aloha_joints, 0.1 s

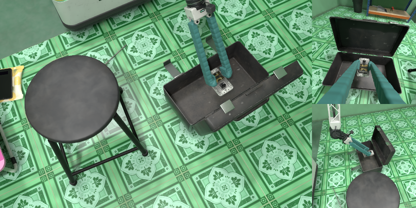R joints -18 70 123 9 -50 3, 890 215 166, 60 6 -80, 11 -99 0, 45. Torso joints 189. Camera 1339 -231 1315, -36 14 -92, 44 90 -4
[-0.312, 1.226, 2.141, 0.162, -0.869, 0.058, 0.23, 0.189]

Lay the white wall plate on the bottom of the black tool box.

[-0.313, 1.301, 2.096, 0.157, -0.902, 0.065, 0.19, 0.189]
